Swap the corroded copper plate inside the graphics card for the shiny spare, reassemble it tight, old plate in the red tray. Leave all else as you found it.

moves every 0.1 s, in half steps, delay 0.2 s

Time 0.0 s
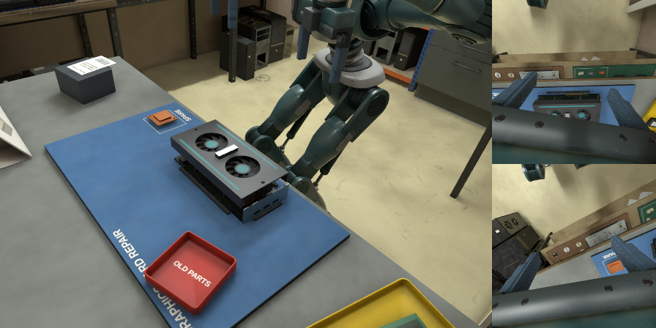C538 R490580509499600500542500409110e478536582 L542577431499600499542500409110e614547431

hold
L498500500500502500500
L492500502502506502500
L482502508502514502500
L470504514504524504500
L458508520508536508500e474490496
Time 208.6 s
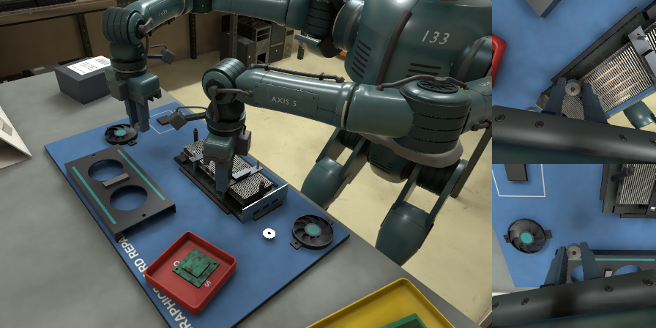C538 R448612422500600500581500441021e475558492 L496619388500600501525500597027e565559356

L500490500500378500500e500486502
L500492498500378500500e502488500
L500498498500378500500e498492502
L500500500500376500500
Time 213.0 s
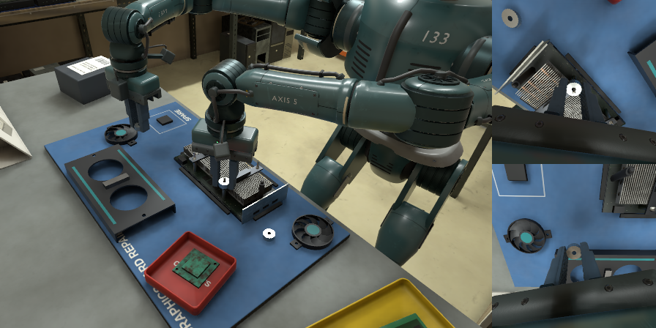C538 R448611422500600500581500441021e475558492 L496619387500600500404500527022e565557357

L500500504500622500500e500504500
L500500502502624500500
L498500502502626500500
L498500502500600500500
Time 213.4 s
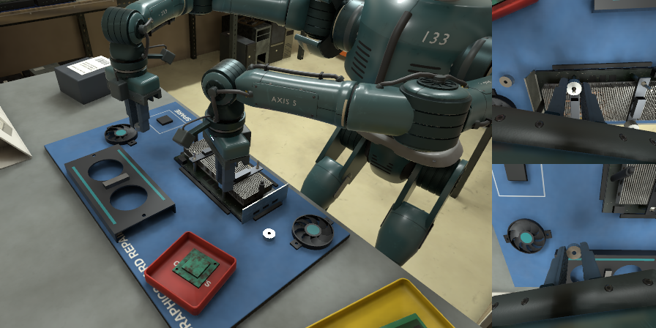C538 R448611422500600500581500441021e475558492 L496619387500600500469500595021e565558357

L500500502500552500500e498498502
L502500502500518500500
hold
hold
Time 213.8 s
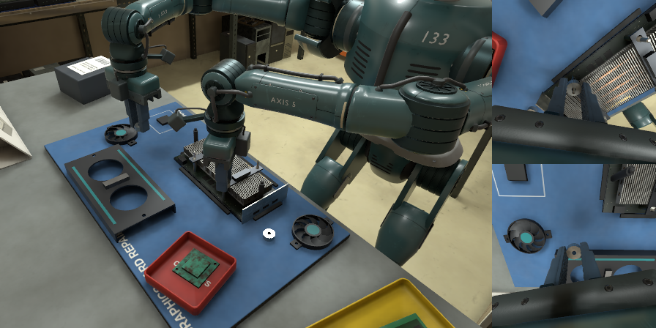C538 R448612422500600500581500441021e475558492 L496619387500600500524500597022e565559357

L500500502500500500510
L500500502500500500505
hold
hold
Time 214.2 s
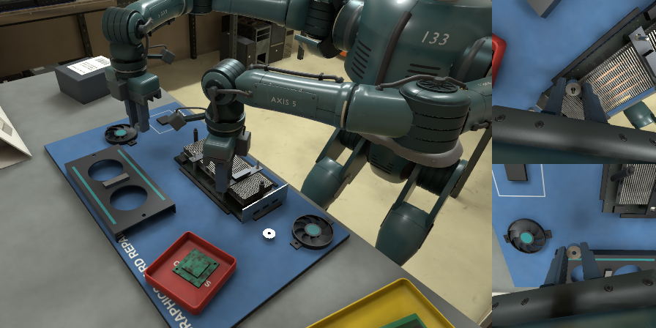C538 R448612422500600500581500441021e475558492 L496619387500600500525500597027e565559357

R506498498500494500500 L500496498
R514494494500486500500 L500488500
R532492484500478500500 L500478500
R556492473500472500500 L500470500
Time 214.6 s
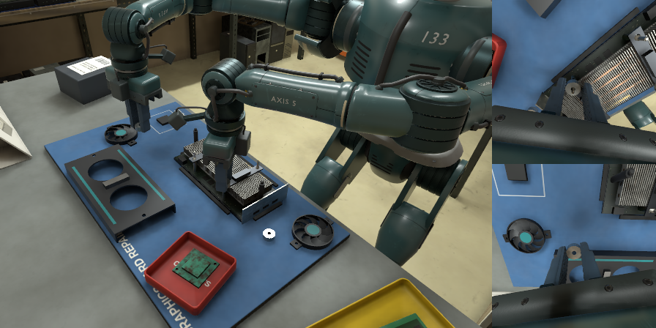C538 R449611422500600500583500444021e475558492 L496618388500600500525500597027e565559357

R576496463500466500500 L506458494500492500504
R590502457500466500500 L514448484500478500500
R592506455500466500500 L532450464500462500500
R586508459500466500500e498494464 L555464439500448500500e551468437
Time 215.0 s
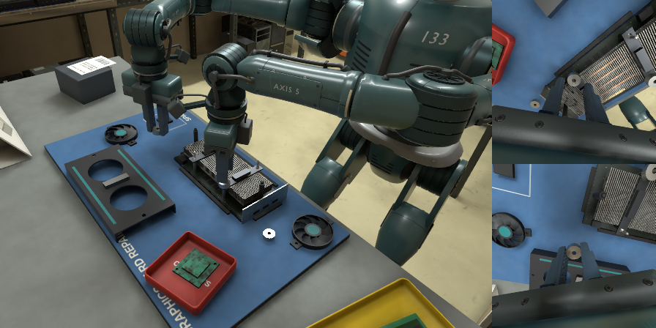C538 R461610415499600500593501463021e475558490 L496611387500600500521500598031e565556356

R568506469500468498500 L569492423500442500500e567482423
R544504480500474498500 L571528421500440500500e569506425
R524502488500482500500 L563558433500440498500e559524439
L548572452500440498500e546528458
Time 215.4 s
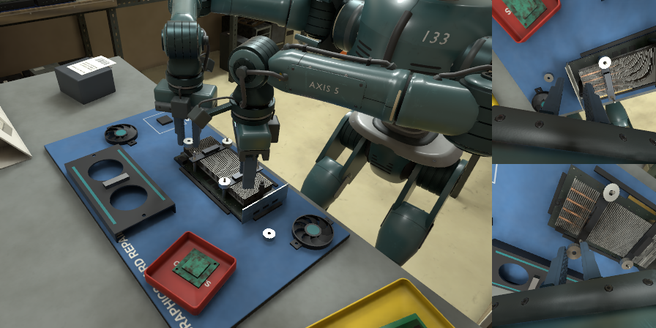C538 R476611408499600500599501483021e474557483 L506605376499600500489500599031e575550345

R502500500500498500500 L530566470500444498500e528522476
L516548482500452500500
L508526492500470500500
L504510498500486500500
